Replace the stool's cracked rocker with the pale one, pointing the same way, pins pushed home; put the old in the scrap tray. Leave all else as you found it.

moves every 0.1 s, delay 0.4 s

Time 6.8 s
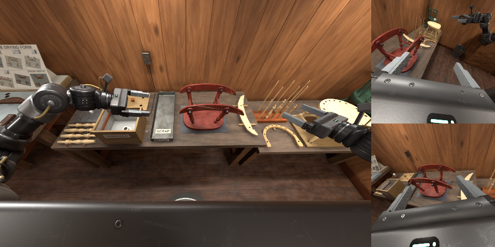C553 R605589342456526586590508543110e636608233 L459590349593531519522493403110e358584287

hold
B500500496
B500500487
B500500473
R502500499 B500500460
L502500500 B500500449
L502500500 B500500439
B500500431
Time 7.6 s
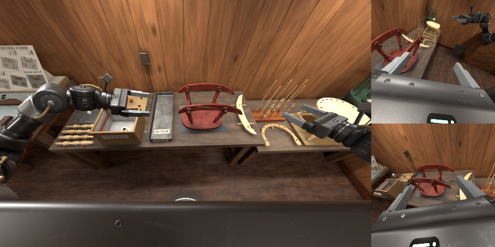C553 R605589342456526586590508543110e637608235 L459590349593531519522493403110e357584285

R500500499 L501500500 B500500426
B500500423
R501500499 B500500423
B500500424
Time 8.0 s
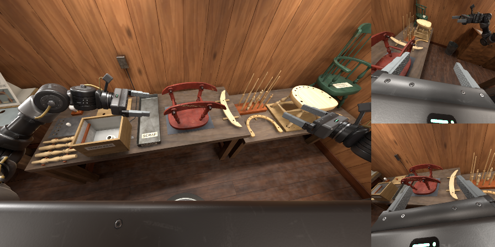C553 R605589341456526586590508543110e636608237 L459590349593531519522493403110e356584283

B500500429
B500500436
B500500443
B500500454
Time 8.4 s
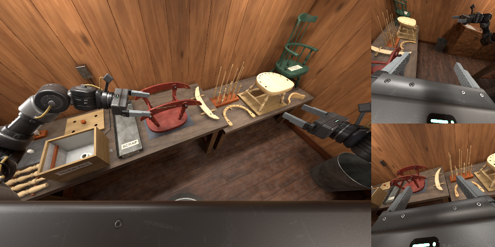C553 R605589341456526586590508543110e636608232 L460590349593531519522493403110e358584287

R499500501 L499499500 B500500467
R498500501 B500500479
L498500500 B501500491
R498499501 L498500499 B510500499
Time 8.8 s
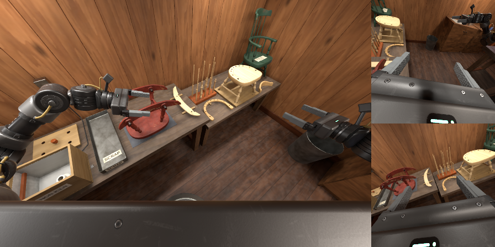C553 R605589341456526586590508543110e636608232 L460590349593531519522493403110e358584287

B526500501
B541500501
L500504508 B550500501
B553500501
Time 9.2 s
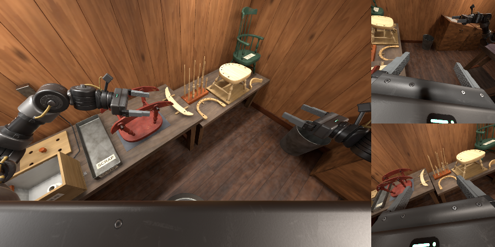C553 R605589342456526586590508543110e636608234 L459589349593531519522493403110e358584288

B548500500
B538500500
B521500500
B506500504
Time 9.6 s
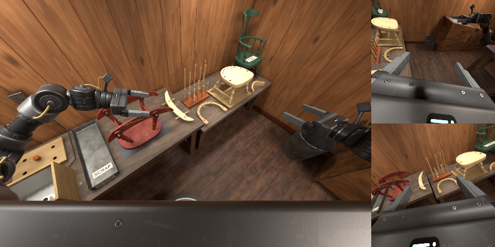C553 R605590341456526586590508543110e636608229 L459590348593531519522492403110e358584283

B499500513
B499500527
R498500500 B500500540
L498502503 B500500553
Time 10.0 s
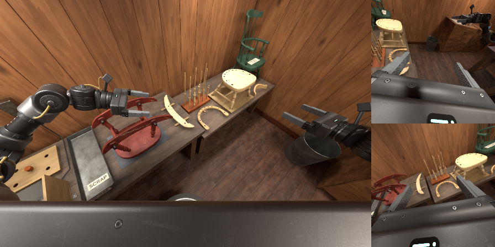C553 R605590341456526586590508543110e636607232 L459590348593531518522492403110e358584285

B500500563
R499499500 B500500570
L498499497 B500500574
B500500576
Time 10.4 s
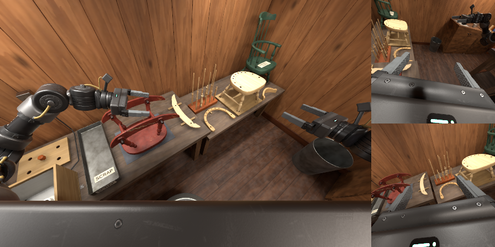C553 R604590342456526586590508543110e636608233 L459590349593531519522493403110e357584286

B500500573
R500500501 B500500570
B500500564
B500500554
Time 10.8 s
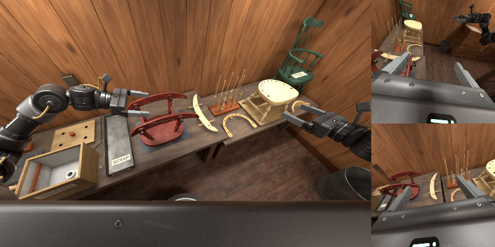C553 R604589342456526586590508543110e636608234 L459590349593531519522493403110e357584287

L501499500 B500500542
R501500499 L502500500 B500500530
R502500499 B500500515
R502500498 L502500500
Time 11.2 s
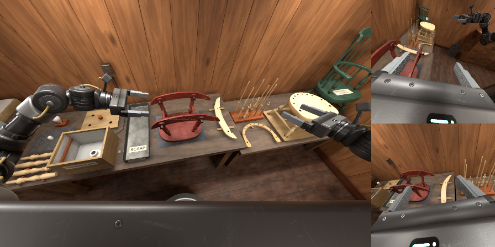C553 R604589342456526586590508543110e637608231 L459590349593531519522493403110e359584289

hold
hold
hold
hold
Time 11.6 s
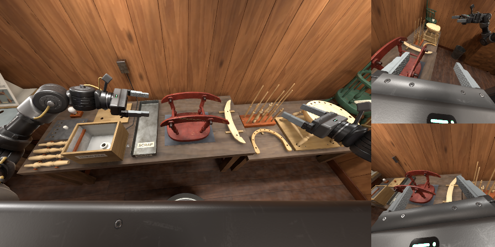C553 R605589341456526586590508543110e636608233 L459590349593531519522493403110e358584287

hold
R498500502500500501500
R495501504499500502500
R491502507499499503500
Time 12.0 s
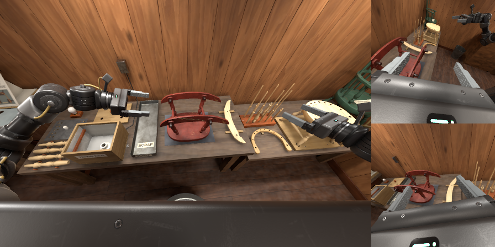C553 R605589341456526586590508543110e636608233 L459590349593531519522493403110e358584287

R487503510499499503500
R483505512498498504500
R480505514498498506500e500502514
R476506516497498507500e500501516
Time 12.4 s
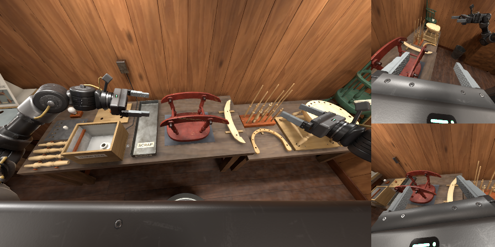C553 R602590343455526585589511544110e636608235 L459590349593531519522493403110e357584287

R473507516496498507500e499502519
R469507517496498507500e498502523
R466508518495497507500e499501524
R463509518494497507500e498500527
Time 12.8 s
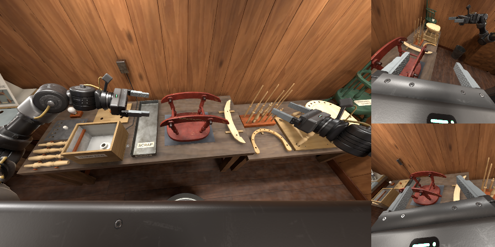C553 R594592349451525583587519546110e636609241 L459590349593531519522493403110e358584287

R462511517493497507500e498499526
R460512515493498507500e498498527
R460513513492498506500e499496527
R459515511491498506500e498495528
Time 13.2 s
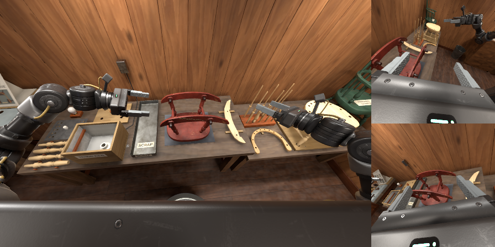C553 R580596357445526579583532547110e635610252 L459590349593531519522493403110e358584287

R460517509491498505500e498493527
R461519507491499504500e498492528
R464520505491499502500e498491527
R468522502490500501500e498489526
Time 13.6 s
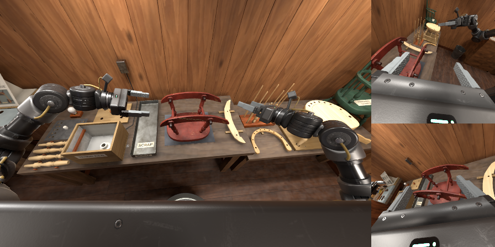C553 R560602363440530574577546544110e634608263 L459590349593531519522493403110e358584287

R471524500490501500500e499487525
R475525499491501500500e499487523
R480525498491502499500e499486522
R485526497491502498500e499486521
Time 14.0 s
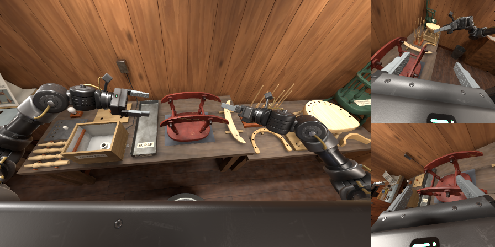C553 R547610365438537569575553538110e633605275 L459590349593531519522493403110e358584287

R489526496492503497500e499486519
R493525496493504497500e500486517
R497523496493504496500e500486515
R501523495494504496500e500487513
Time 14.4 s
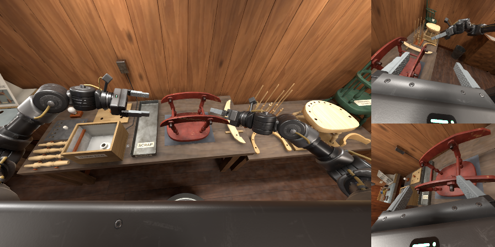C553 R537622364441548565578557528110e632599284 L459590349593531519522493403110e358584287

R503521496495504496500e501488511
R505519496495504496500e501489510
R506515497496503497500e500490508
R506513497497503497500e501491506
